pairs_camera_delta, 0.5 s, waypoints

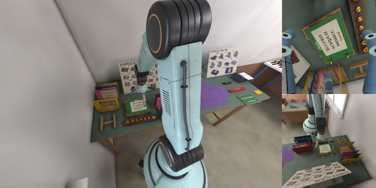R 3 22 737, 0 65 76, -68 56 -47, 142, tips 0 -81 146, 70 40 147, -70 40 146. Base. Head -43 50. Camera 731, 0 -65 -76

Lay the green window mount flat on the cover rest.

position x=+89 y=-48 z=-58 rotation rx=-0.2 ry=+28.0 rz=+32.4 grip=-34 thumb thumb_x=+0 thumb_y=+14 thumb_z=+0 index index_x=-20 index_y=-12 index_z=+0 middle middle_x=+19 middle_y=-11 middle_z=+0 | base forward=-1 left=+0 turn_left=+0.0 | head pan=+0.1 tilt=+0.0
